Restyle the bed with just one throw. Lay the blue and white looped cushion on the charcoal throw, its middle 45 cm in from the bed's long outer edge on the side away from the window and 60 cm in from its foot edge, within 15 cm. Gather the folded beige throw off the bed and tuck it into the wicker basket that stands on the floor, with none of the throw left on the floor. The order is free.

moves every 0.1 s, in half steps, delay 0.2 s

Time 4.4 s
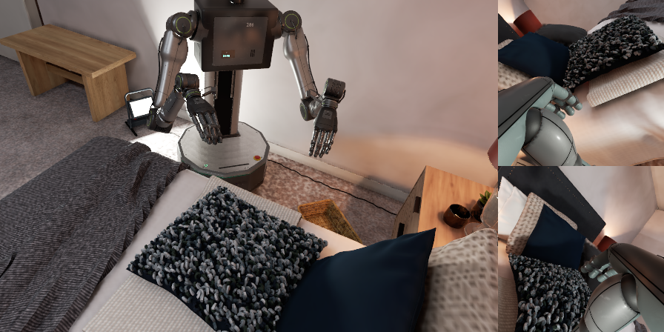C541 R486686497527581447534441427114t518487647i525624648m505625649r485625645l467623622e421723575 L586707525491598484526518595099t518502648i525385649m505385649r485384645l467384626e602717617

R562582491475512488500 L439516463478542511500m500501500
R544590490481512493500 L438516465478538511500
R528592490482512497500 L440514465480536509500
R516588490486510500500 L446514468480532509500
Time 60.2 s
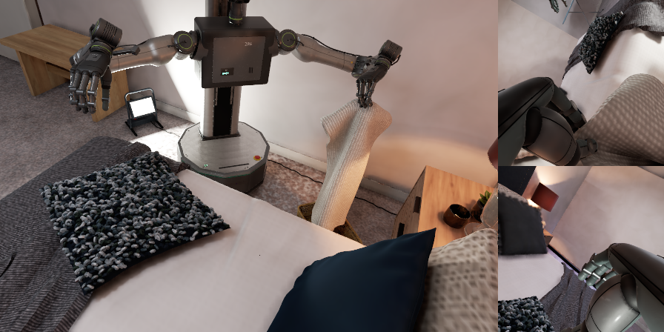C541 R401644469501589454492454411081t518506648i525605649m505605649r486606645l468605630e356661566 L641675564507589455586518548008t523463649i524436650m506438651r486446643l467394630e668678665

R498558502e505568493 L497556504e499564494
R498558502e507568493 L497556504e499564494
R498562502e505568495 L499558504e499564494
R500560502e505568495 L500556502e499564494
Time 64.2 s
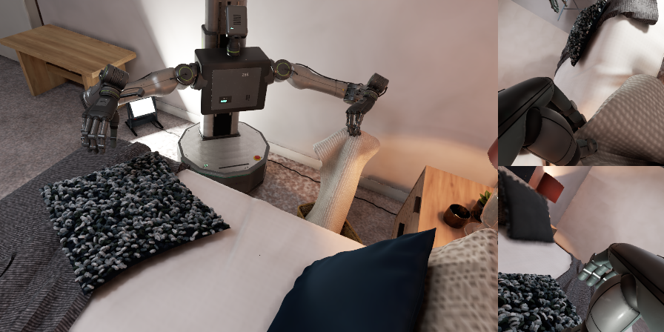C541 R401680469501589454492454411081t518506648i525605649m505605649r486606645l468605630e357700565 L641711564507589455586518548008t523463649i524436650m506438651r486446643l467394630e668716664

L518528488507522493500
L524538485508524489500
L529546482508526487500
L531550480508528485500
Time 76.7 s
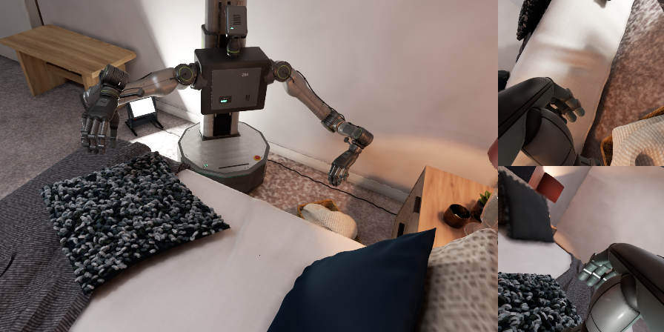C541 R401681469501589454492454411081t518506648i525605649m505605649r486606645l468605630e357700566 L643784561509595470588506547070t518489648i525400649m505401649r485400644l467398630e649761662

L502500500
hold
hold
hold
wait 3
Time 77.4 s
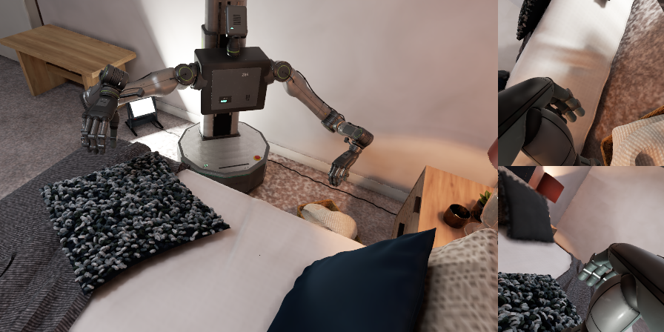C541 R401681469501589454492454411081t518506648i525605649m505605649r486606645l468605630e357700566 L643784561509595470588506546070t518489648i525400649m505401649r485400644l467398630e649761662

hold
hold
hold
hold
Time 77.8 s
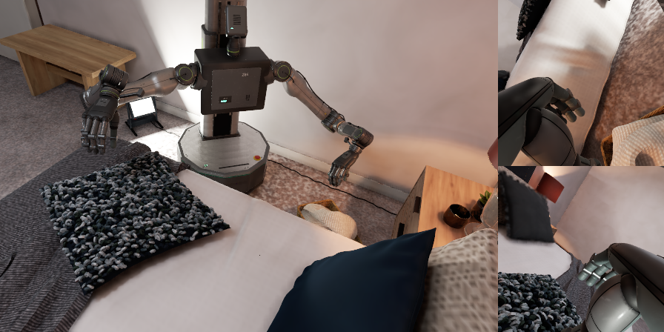C541 R401681469501589454492454411081t518506648i525605649m505605649r486606645l468605630e357700566 L643784561509595470588506546070t518489648i525400649m505401649r485400644l467398630e649761662

hold
hold
hold
hold
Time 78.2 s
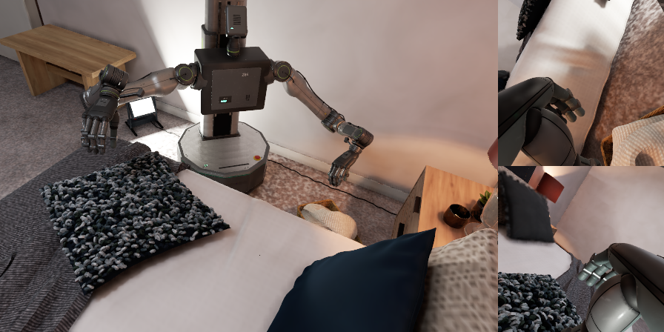C541 R401681469501589454492454411081t518506648i525605649m505605649r486606645l468605630e357700566 L643784561509595470588506546070t518489648i525400649m505401649r485400644l467398630e649761662

done
